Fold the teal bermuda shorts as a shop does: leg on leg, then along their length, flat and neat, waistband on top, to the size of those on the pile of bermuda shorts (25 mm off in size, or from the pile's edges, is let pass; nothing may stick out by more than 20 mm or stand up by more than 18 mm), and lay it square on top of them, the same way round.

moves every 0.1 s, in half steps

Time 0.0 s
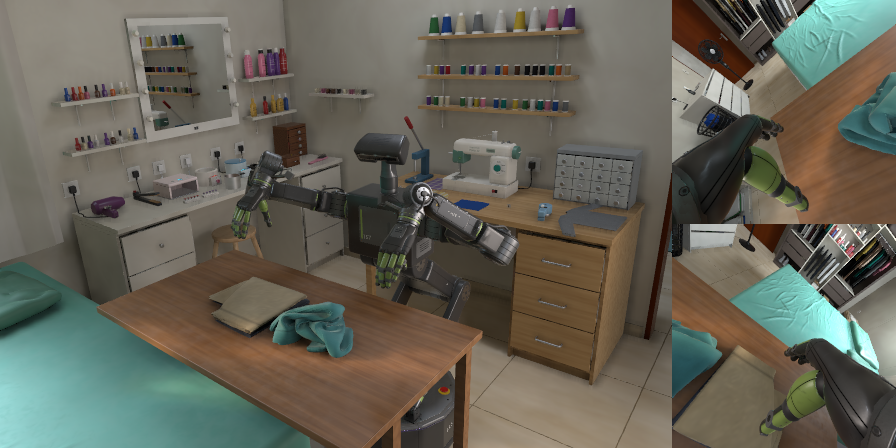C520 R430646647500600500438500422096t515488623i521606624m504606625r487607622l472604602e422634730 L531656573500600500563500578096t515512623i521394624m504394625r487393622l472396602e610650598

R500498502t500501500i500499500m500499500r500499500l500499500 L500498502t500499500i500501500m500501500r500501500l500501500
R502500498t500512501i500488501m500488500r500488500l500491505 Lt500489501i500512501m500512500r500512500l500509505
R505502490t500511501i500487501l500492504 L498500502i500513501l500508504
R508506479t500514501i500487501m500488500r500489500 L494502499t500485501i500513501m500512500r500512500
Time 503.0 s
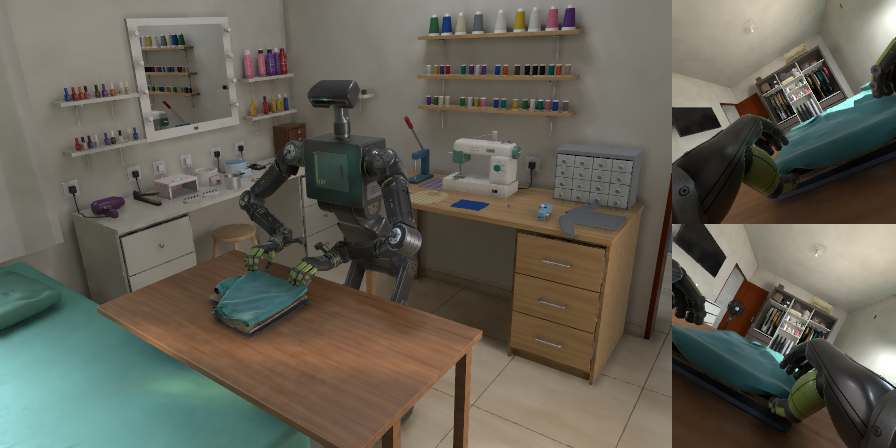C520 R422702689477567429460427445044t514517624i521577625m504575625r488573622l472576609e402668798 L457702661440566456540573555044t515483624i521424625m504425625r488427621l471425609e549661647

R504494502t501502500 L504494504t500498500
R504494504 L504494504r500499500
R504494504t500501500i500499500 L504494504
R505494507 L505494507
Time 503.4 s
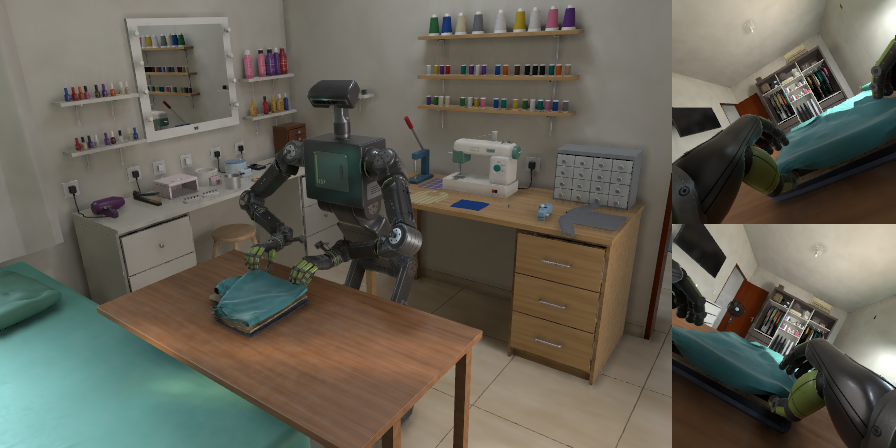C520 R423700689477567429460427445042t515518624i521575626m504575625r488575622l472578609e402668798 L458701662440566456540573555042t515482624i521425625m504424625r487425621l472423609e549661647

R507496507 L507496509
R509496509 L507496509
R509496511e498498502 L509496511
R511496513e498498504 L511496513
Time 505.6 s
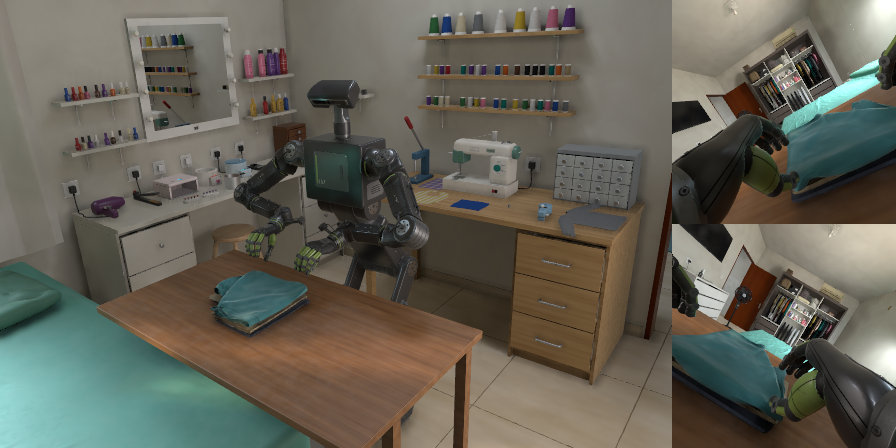C520 R424689695481578440456439435042t515518624i521575626m504575625r488575622l472578609e396660801 L463689664448578465550561561042t515481624i521425625m504424625r487425621l472423609e554652642

R480470498517500494500 L502468478511502487500
R478470496517500494500 L498470478511502487500
R477472494515500491500 L496470476509502487500
R473472491515500491500 L497472474509502487500
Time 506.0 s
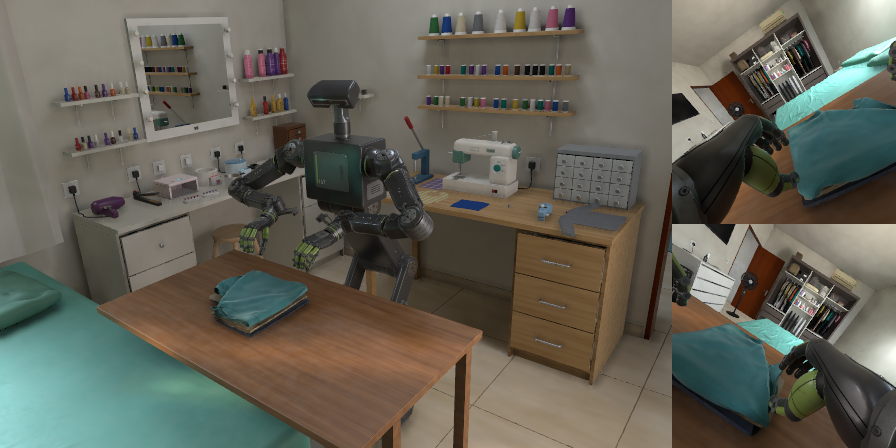C520 R419683695485585450453449428042t515518624i521575626m504575625r488575622l472578609e391654798 L463683659456585472557551565042t515481624i521425625m504424625r487425621l472423609e557643639

R471472491515500493500 L495472471511502487500
R469472489517500494500 L493472467511502487500
R467474487517500492500 L491474465511502487500
R465476484515500491500 L492476463511502487500e505454490
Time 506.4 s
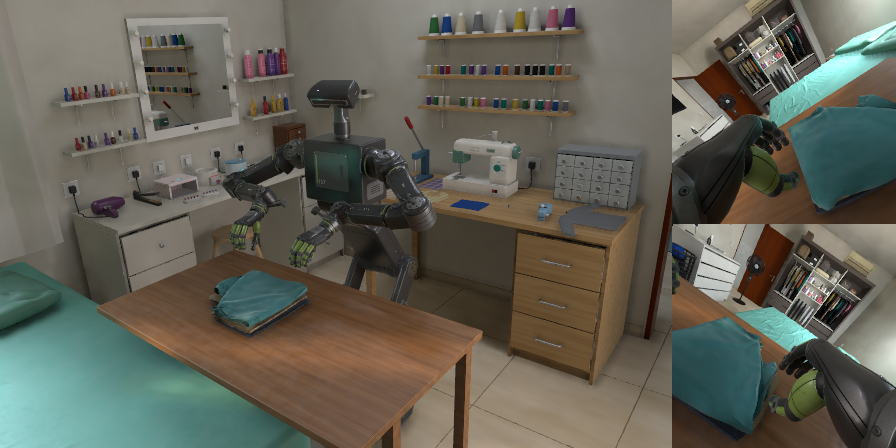C520 R412678692490591461451461422042t515518624i521575626m504575625r488575622l472578609e386647795 L462678652464591480563540567042t515481624i521425625m504424625r487425621l472423609e559634636

R463478484515500493500 L490476463511502487500e499454492
R459480484517500494500 L488478461512502485500
R458480482517500492500 L486480458511502487500
R456482478515502491500 L484482454511502487500
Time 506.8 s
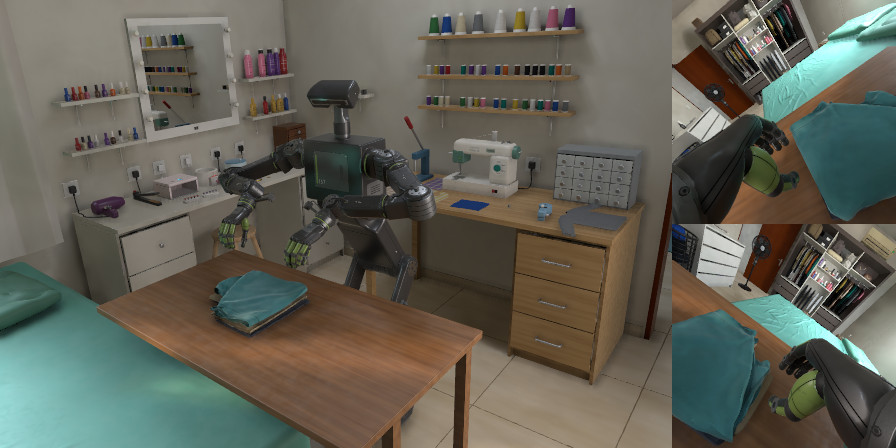C520 R404674689495596472449474418042t515518624i521575626m504575625r488575622l472578609e383641791 L460674644473596488567527569042t515481624i521425625m504424625r487425621l472423609e559625635

R454484477515502493500 L485486452511502487500
R454488477515500493500e488476475 L482486454511502487500
R454490479513500493500 L482490456509502489500
R460492482511500495500 L486492462507500491500
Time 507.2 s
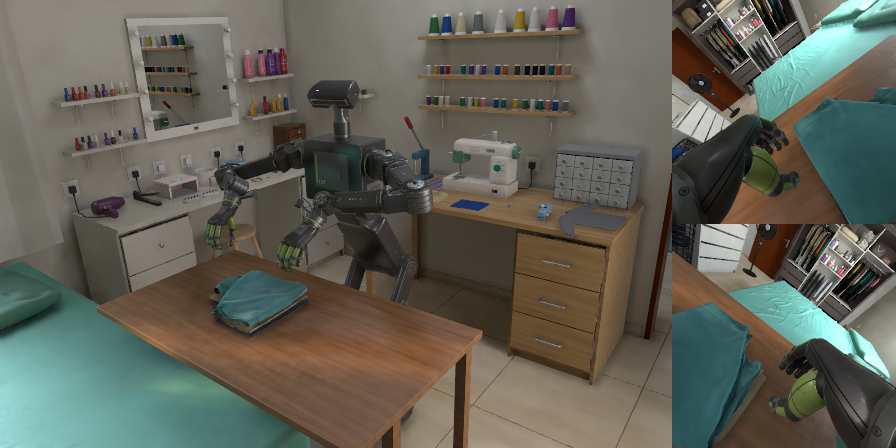C520 R394672684501598483447485416042t515518624i521575626m504575625r488575622l472578609e381636786 L456672633483598496570515570042t515481624i521425625m504424625r487425621l472423609e557621634

R467494485511500495500 L489494469507500493500
R477496490 L492494477505502494500e488484497
R487498493504500498500 L495496485502500496500
hold
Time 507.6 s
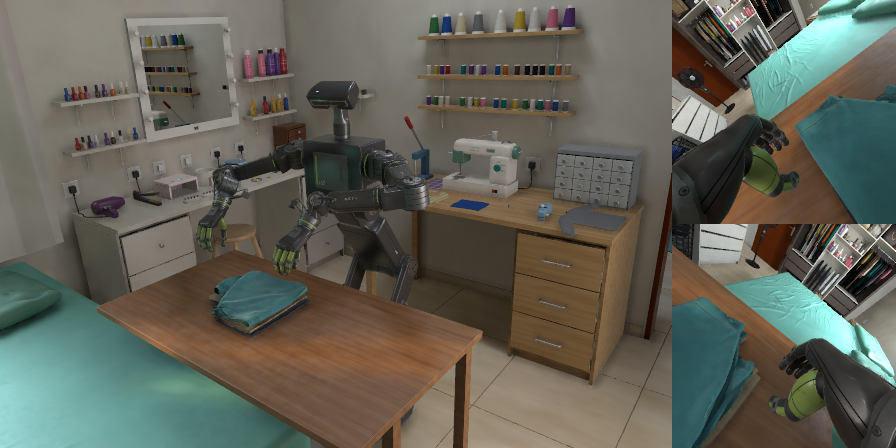C520 R388672681503599488447492415042t515518624i521575626m504575625r488575622l472578609e381636782 L454672628488599500571509570042t515481624i521425625m504424625r487425621l472423609e554618633

L500496500500500500500
hold
R500498502
hold
R498500502500498500500
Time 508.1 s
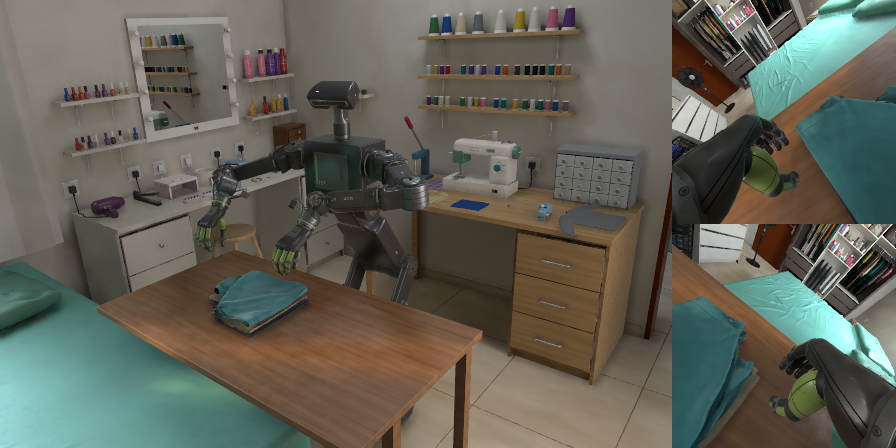C520 R388672681503599489447492415042t515518624i521575626m504575625r488575622l472578609e381636782 L454672628488599500571509570042t515481624i521425625m504424625r487425621l472423609e554618633

R498504500498494502500
R494510499498488502500
R490514497498482502500
R488518497496476502500
